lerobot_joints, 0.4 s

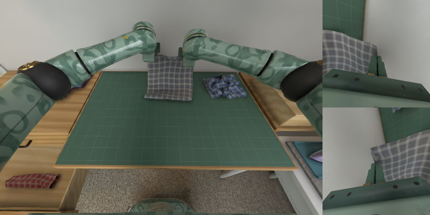R joints 96 22 -87 79 58 -79 4, 737 -119 977, 79 -5 -61, -60 4 -80, 2. L joints 94 11 -80 67 57 -75 -10, 755 45 990, 79 -6 -61, 60 -5 80, 2. Torso joints 255. Base. Head 0 52. Camera 177 0 1283, 62 0 -78, 0 -100 0
{"right_j1.pos": 95.7, "right_j2.pos": 22.4, "right_j3.pos": -86.6, "right_j4.pos": 79.2, "right_j5.pos": 58.4, "right_j6.pos": -79.1, "right_j7.pos": 3.5, "right_grip.pos": 2, "left_j1.pos": 93.5, "left_j2.pos": 11.3, "left_j3.pos": -79.5, "left_j4.pos": 67.3, "left_j5.pos": 56.9, "left_j6.pos": -74.8, "left_j7.pos": -9.9, "left_grip.pos": 1, "t1.pos": 254.9, "forward.pos": 0.0, "left.pos": 0.0, "turn_left.pos": 0.0, "pan.pos": 0.1, "tilt.pos": 51.6}

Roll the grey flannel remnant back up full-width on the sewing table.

{"right_j1.pos": 92.5, "right_j2.pos": 19.6, "right_j3.pos": -87.7, "right_j4.pos": 71.5, "right_j5.pos": 52.4, "right_j6.pos": -71.3, "right_j7.pos": 0.8, "right_grip.pos": 1, "left_j1.pos": 90.7, "left_j2.pos": 8.1, "left_j3.pos": -81.1, "left_j4.pos": 59.0, "left_j5.pos": 50.7, "left_j6.pos": -66.3, "left_j7.pos": -12.4, "left_grip.pos": 0, "t1.pos": 254.9, "forward.pos": 0.0, "left.pos": 0.0, "turn_left.pos": 0.0, "pan.pos": 0.1, "tilt.pos": 51.7}
